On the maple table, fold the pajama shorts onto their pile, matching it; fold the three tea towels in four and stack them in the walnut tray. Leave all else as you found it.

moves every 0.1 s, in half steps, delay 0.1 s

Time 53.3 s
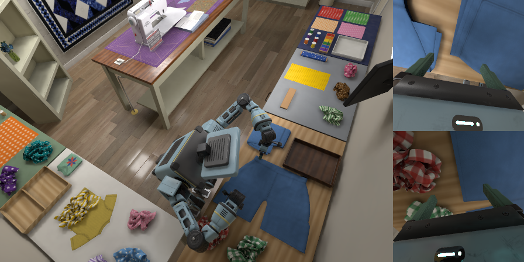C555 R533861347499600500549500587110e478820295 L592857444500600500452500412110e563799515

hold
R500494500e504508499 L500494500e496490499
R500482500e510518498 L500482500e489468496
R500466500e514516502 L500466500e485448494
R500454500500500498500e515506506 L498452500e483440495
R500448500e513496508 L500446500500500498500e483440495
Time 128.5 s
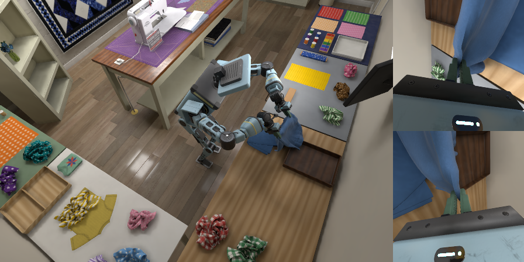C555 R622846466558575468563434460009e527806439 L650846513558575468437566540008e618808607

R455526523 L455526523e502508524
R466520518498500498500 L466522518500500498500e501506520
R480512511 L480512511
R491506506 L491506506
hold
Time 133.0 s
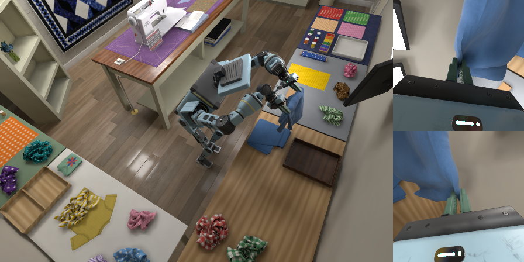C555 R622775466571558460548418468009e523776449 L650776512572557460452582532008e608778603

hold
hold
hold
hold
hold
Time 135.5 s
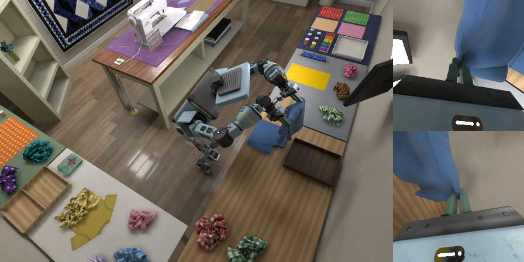C555 R616775440571558460548418468009e517776421 L644776485572557460452582532008e603778574

B512463499
B512462500
B512461500
B513461500
B513461499
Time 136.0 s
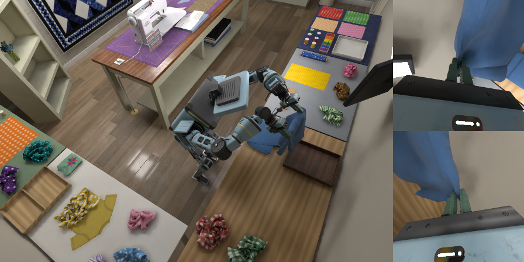C555 R612776420571558460548418468009e514776404 L641776466572557460452582532008e599778558

B513461499
B512461500
B512461500
B512462500
B512464499
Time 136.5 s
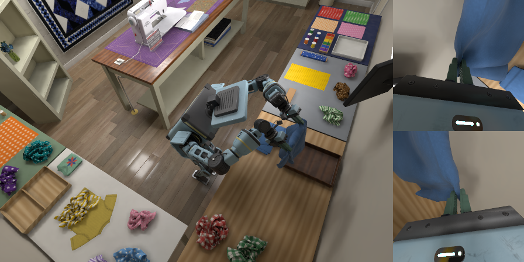C555 R607775396571558460548418468009e508776378 L635776442571557460452582532008e594778531

B511466500
B510468500
B510469500
B509471499
B508474499
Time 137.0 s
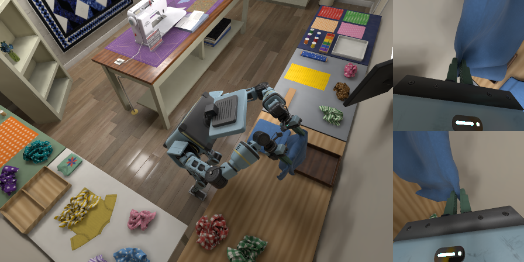C555 R604775379571558460548418468009e505776363 L632776425571557460452582532008e591778516

B508477500
B507480500
B506483500
B504486500
B503489500
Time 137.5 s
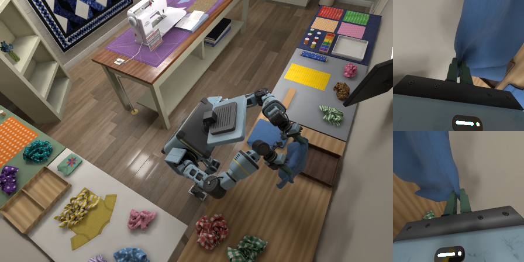C555 R601776366571558460548418468009e503776350 L630776412571557460452582532008e589778504

B502492500
B502495500
hold
hold
hold
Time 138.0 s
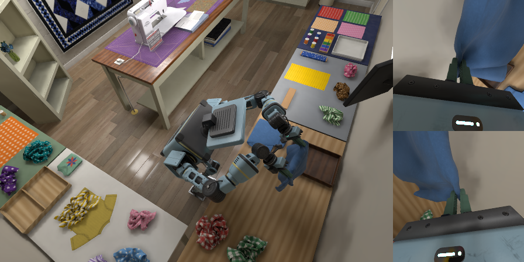C555 R600776363571558460548418468009e502776347 L629776408571557460452582532008e588778500

hold
hold
hold
hold
hold
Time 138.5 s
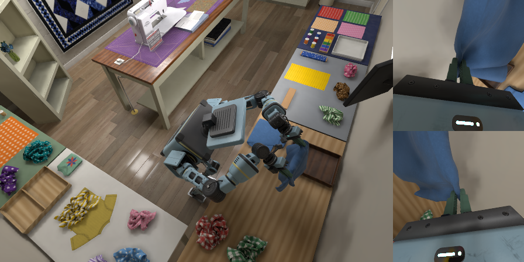C555 R600775363571558460548418468009e502776347 L629776408571557460452582532008e588778500

hold
hold
R500494502 L498500498
R500488502500500498500 L498502498
R499480506497500494500 L495502497500500498500
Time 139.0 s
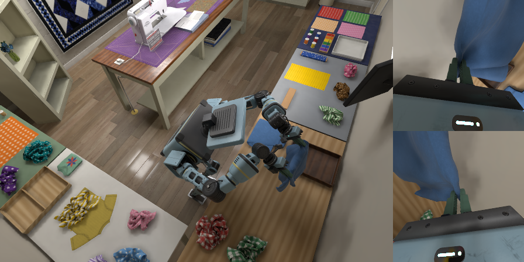C555 R600775363571558460548418468009e502776347 L629776408571557460452582532008e588778500

R499472508497500492500 L493504495
R500464510497500492500 L491504493497500496500
R502458510497500492500 L491506493
R502454512494500491500 L489506492
R502452512494500489500 L486508490500500498500
